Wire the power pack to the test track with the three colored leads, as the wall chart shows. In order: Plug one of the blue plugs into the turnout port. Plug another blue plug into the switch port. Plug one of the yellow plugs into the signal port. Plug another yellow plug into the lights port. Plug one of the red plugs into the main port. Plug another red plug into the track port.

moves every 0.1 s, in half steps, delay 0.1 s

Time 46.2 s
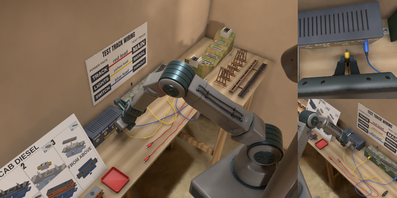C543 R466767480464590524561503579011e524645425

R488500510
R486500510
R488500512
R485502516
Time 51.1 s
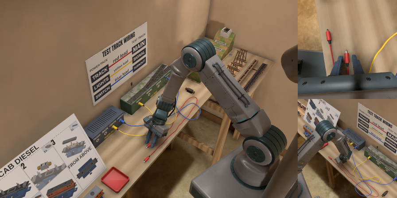C543 R504777464469590469429500571024e545643457

hold
hold
hold
hold
R501474504500504500500
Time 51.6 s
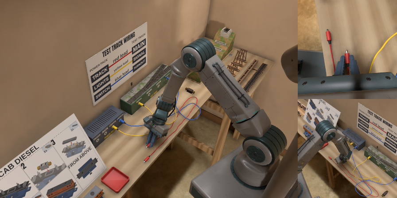C543 R504777464469590469429500571011e545643457

R502446512500512502500
R503420529502530502500e532438465
R508414552502548500500
R511424581502562500500
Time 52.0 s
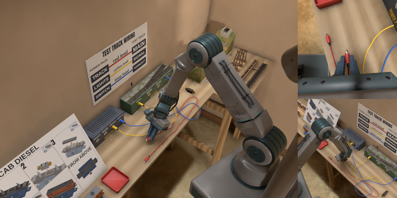C543 R504765468464590475441499580011e549635453

R519448608504568501500
R523474631504572501500
R527492642506572501500
R529502647506572499500e500518524
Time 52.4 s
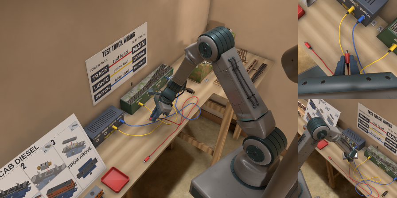C543 R508755491456590497485496599011e556628451

R531502647506572499500e491524521
R531502647506572499500e483530519
R530506639506570499500e474538520
R524528613506560499500e468548525
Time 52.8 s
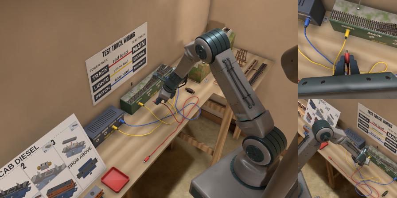C543 R515756520462590522536493593011e555633455

R511550581504548499500
R496556550502528498500
R485544528502512500500
R488524510
